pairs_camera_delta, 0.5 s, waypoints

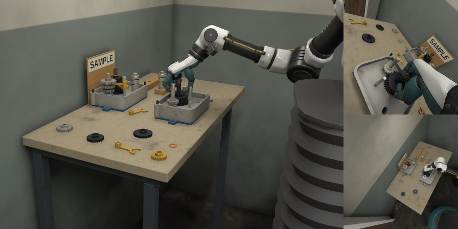R 21 -71 1289, -6 94 33, -99 -1 -14, 11, tips 17 29 106, 17 66 108, 6 43 73, -10 42 64, -22 39 59. Base. Camera 1261, 4 -93 -36

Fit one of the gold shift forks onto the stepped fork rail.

position x=+4 y=-86 z=-33 grip=+1 thumb thumb_x=+0 thumb_y=+0 thumb_z=+0 index index_x=+0 index_y=+0 index_z=+0 middle middle_x=+0 middle_y=+0 middle_z=+1 ring ring_x=+0 ring_y=-1 ring_z=+2 little little_x=+0 little_y=+0 little_z=+1
